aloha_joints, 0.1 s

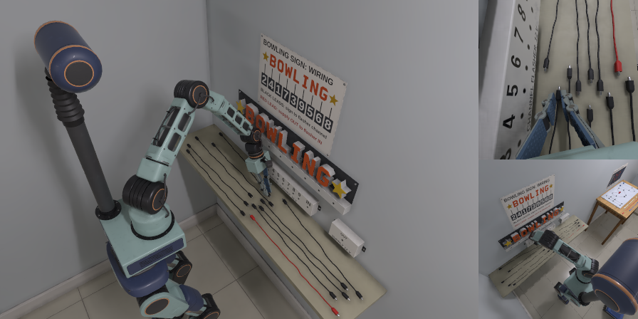R joints -31 51 -24 99 -4 32 93, 554 23 27, 10 -34 -93, -96 -29 0, 14. Torso joints 376. Base. Camera -145 -784 1205, 41 60 -68, 83 -56 1
[-0.548, 0.895, -0.419, 1.729, -0.076, 0.558, 1.622, 0.10, 0.376, 0.000, 0.000, 0.000]

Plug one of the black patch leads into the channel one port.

[-0.548, 0.891, -0.420, 1.731, -0.076, 0.558, 1.620, 0.10, 0.375, 0.000, 0.000, 0.000]
